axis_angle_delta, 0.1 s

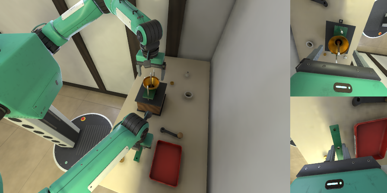R 617 -201 862, 0 0 -100, 97 -23 0, 23. L 656 78 1031, -1 0 -100, -97 24 1, 102. Base. Camera 688 -379 1474, -9 60 -80, 100 7 -6

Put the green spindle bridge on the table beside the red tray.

right position: -0.1 0.0 0.0; rotation: -1.00 -0.04 -0.02 0.1; gripper: 0.0
left position: -0.1 0.0 -1.2; rotation: -0.96 -0.07 0.26 0.1
